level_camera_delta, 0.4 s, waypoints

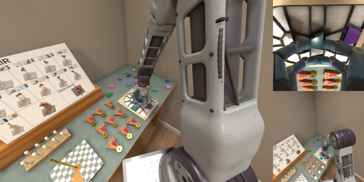R 21 500 398, -9 99 -13, 80 -1 -60, 20, tips 19 -20 131, 18 16 132, -18 7 128, -18 -7 128. Base. Head -12 44. Camera 1322, 0 70 72, 100 0 0

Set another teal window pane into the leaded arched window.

R500508500500500500485t500506497i500490495m500499500r500501499 B500500500 E500500
